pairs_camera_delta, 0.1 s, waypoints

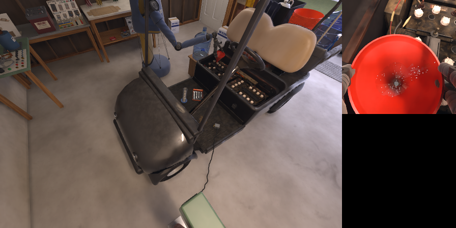R 702 -876 2076, 40 81 42, -72 56 -40, 144, tips 0 -89 177, 15 78 178, -15 77 179. Base. Camera 1822, 0 -59 -81

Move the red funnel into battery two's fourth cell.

position x=+0 y=+0 z=-1 rotation rx=-0.2 ry=-0.1 rz=+0.1 grip=-14 thumb thumb_x=+0 thumb_y=+11 thumb_z=+3 index index_x=+0 index_y=-11 index_z=+2 middle middle_x=+0 middle_y=-9 middle_z=+2 | base forward=+0 left=+0 turn_left=+0.0
